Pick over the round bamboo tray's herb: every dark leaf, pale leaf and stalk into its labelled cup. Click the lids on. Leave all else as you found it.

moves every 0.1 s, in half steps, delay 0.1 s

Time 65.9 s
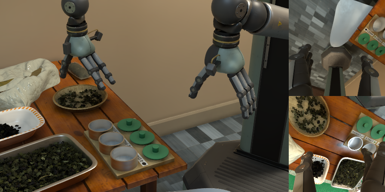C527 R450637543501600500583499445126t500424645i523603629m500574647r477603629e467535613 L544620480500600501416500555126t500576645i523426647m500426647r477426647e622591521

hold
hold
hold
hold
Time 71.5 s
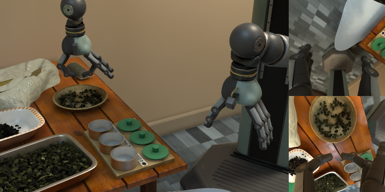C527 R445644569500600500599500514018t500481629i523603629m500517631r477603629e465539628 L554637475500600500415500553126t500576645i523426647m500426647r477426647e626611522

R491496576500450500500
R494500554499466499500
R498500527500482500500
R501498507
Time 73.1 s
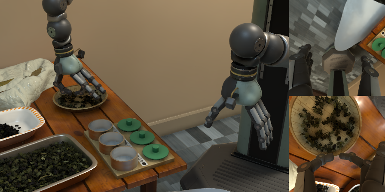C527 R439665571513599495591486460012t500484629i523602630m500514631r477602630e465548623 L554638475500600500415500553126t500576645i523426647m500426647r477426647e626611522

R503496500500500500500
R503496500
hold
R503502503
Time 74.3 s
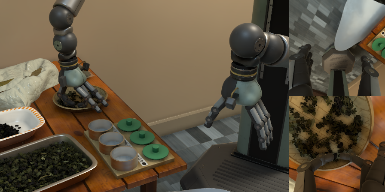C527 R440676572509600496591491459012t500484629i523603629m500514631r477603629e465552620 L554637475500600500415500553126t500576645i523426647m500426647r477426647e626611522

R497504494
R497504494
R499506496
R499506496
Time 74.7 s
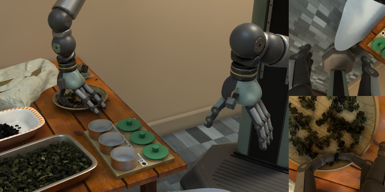C527 R439677571509600496591491459012t500485629i523603629m500514630r477603629e465554618 L554637475500600500415500553126t500576645i523426647m500426647r477426647e626611522

hold
Rt500498501
Rm500501501
Rt500497502
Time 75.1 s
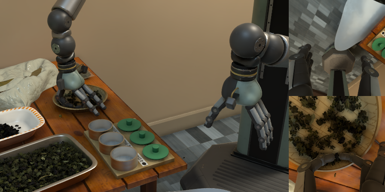C527 R439678571508600496591491458010t500485628i523603629m500513630r477603629e465554618 L554638475500600500415500553126t500576645i523426647m500426647r477426647e626611522

Rt500499502
R503498497t500503502m500497501
R501496496m500496500
R501498496t500504501m500495500
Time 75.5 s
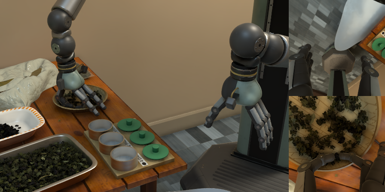C527 R438677571508600496591491459009t500486628i523603629m500513631r477603629e465554618 L554638475500600500415500553126t500576645i523426647m500426647r477426647e626611522

R503502497t500501499i500499501m500497498r500499501
R503504497t500503498i500495504m500494497r500495504
Ri500494505r500494505
Ri500494505r500494505
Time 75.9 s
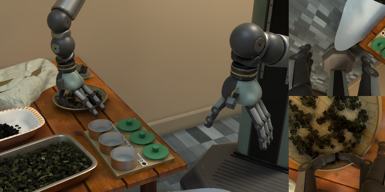C527 R438678571508600496590491458007t500487628i523600631m500512630r477600631e465554617 L554637475500600500415500553126t500576645i523426647m500426647r477426647e626611522

Ri500494505r500494505
Ri500494505r500494505
Ri500493505r500493505
Ri500493504r500493504
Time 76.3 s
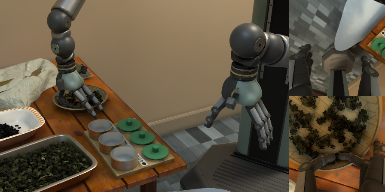C527 R438678571508600496590491458006t500487628i523594636m500511630r477594637e465554617 L554638475500600500415500553126t500576645i523426647m500426647r477426647e626611522

R503500497
R503496497i500495503r500495503
R504490499i500494503r500494503
R503478500
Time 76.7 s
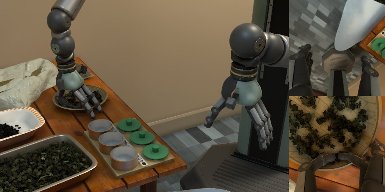C527 R438677570508600496591491459005t500487628i523587640m500510630r477587641e465554617 L554638475500600500415500553126t500576645i523426647m500426647r477426647e626611522

R501464501
R501450501
R503440500
R500452500
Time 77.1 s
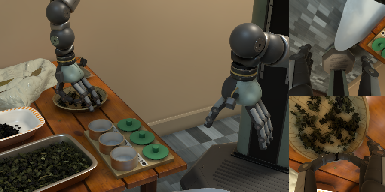C527 R438669570508600496591491459005t500487628i523582643m500510630r477582643e465550620 L554637475500600500415500553126t500576645i523426647m500426647r477426647e626611522

hold
hold
hold
hold
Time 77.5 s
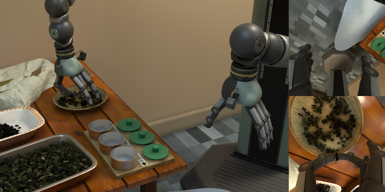C527 R438665570508600496591491459005t500487628i523582643m500510630r477582643e465547623 L554638475500600500415500553126t500576645i523426647m500426647r477426647e626611522

hold
hold
hold
hold
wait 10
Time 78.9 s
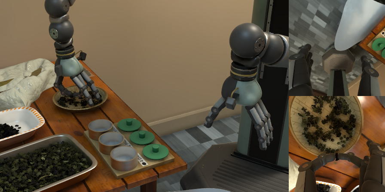C527 R438665570509600496591491459005t500487628i523582643m500510630r477582643e465547623 L554638475500600500415500553126t500576645i523426647m500426647r477426647e626611522

hold
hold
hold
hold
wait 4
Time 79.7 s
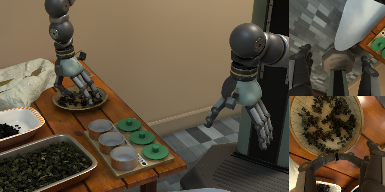C527 R438665570509600496591491459005t500487628i523582643m500510630r477582643e465547623 L554638475500600500415500553126t500576645i523426647m500426647r477426647e626611522

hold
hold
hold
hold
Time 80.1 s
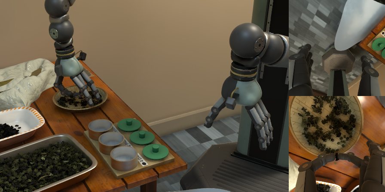C527 R438665570509600496591491459005t500487628i523582643m500510630r477582643e465547623 L554638475500600500415500553126t500576645i523426647m500426647r477426647e626611522

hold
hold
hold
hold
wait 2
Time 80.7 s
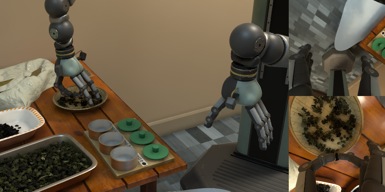C527 R438665570509600496591491459005t500487628i523582643m500510630r477582643e465547623 L554638475500600500415500553126t500576645i523426647m500426647r477426647e626611522

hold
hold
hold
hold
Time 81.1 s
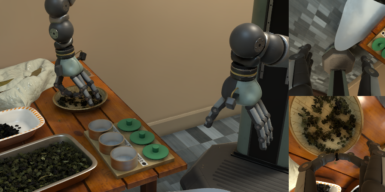C527 R438665570509600496591491459005t500487628i523582643m500510630r477582643e465547623 L554638475500600500415500553126t500576645i523426647m500426647r477426647e626611522

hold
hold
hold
R523492466500506500500
R543488430500512500500
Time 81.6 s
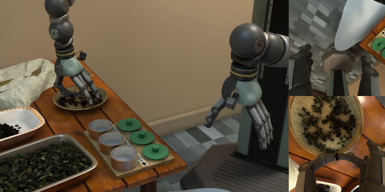C527 R438665570509600496591491459005t500487628i523582643m500510630r477582643e465547623 L554638475500600500415500553126t500576645i523426647m500426647r477426647e626611522

R558486399499516499500
R562486389499518499500
R569488382499520499500
R568492383499522499500
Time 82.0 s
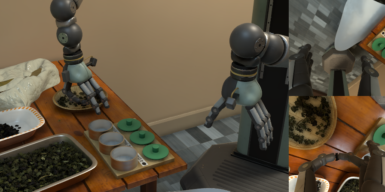C527 R449663551509599495585489449005t500487628i523582643m500510630r477582643e464552614 L554638475500600500415500553126t500576645i523426647m500426647r477426647e626611522

R571496381497522497500e504532412
R569500385499520499500
R568500381499520499500
R568502383497520497500
